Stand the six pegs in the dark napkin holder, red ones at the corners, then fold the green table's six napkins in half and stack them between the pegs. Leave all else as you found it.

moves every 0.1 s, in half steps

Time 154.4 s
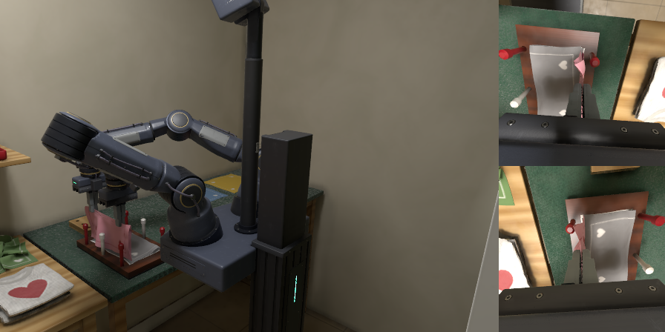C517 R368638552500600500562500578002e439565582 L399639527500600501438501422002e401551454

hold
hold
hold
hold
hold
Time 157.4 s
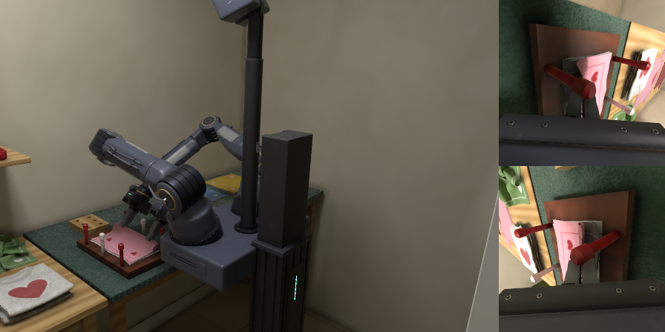C517 R385663573456572446545569556002e463577642 L416663548457572445455430444002e386577547

L503502502495500504500
R502500501498500503500
L502498497
hold
R501498498
hold
R500498500500500500514 L503500499500500500514
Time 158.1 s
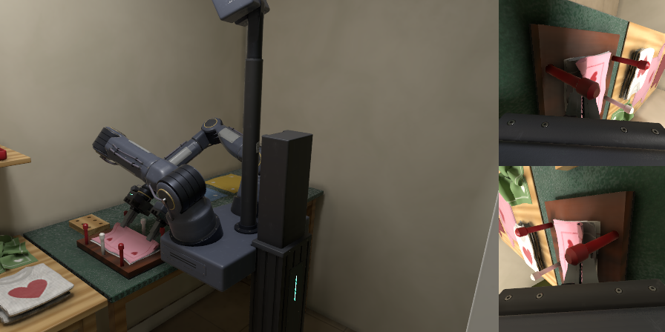C517 R385663573455570445544571555002e465580644 L416663548456570444456429445002e388576549

hold
hold
L501498498
hold
hold
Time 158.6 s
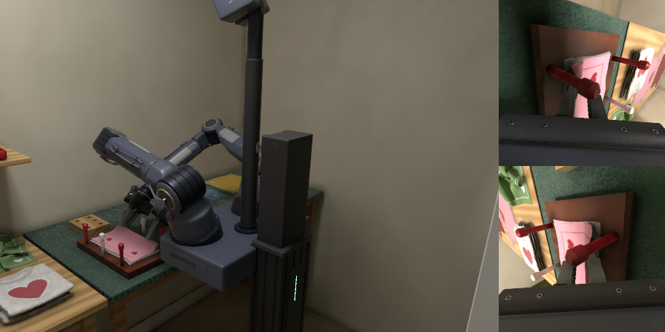C517 R385663573455570445544571555016e465580645 L417663548456570444456429445016e388576549

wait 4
R504500498 L502500501
hold
hold
hold
R505492503 L505494503
R509486508 L509486508
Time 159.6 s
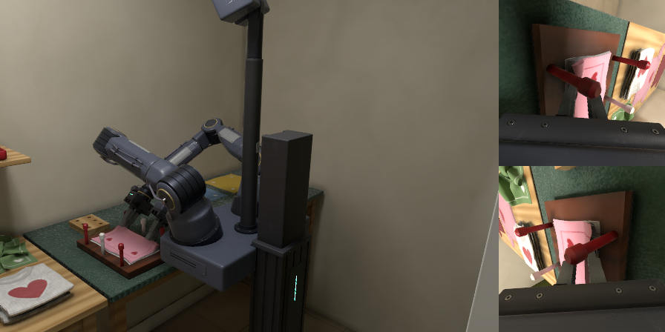C517 R385663573455570445544571555016e465580645 L417663549456570444456429445016e389576550

R514478516 L515480514
R517476518 L516476517e518476513
R517474518 L516474519e526462516
R518476516 L516474519e525462513
R514478516 L515480514e515482509
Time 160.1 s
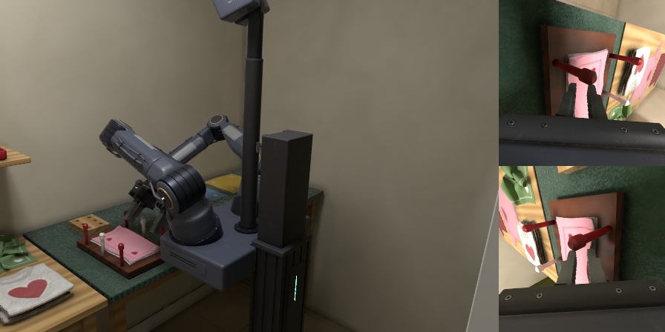C517 R389657578455570445544571555016e471576648 L420658553456570445456429445016e394569553

R510484511 L511484509
R505492503
L502496501
hold
R501498498
R503496499 L503498499
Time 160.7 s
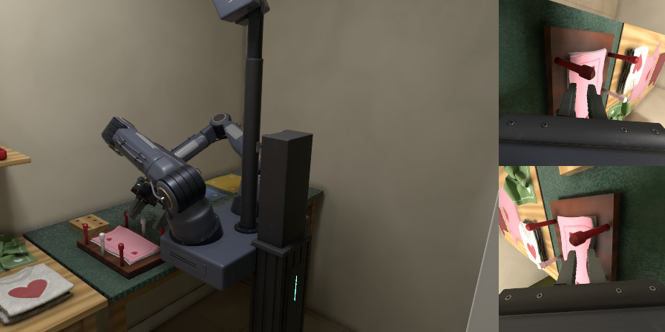C517 R390655579455570445544571555016e473575649 L422656555456570444456429445016e394568554

R509484508 L509486508
R516472519 L517472518e521472508
R526458535504504498500 L524458529504502498500e535450508
R529454544505506496500 L525454536505506496500
R524460552509514494500 L510460537509516494500
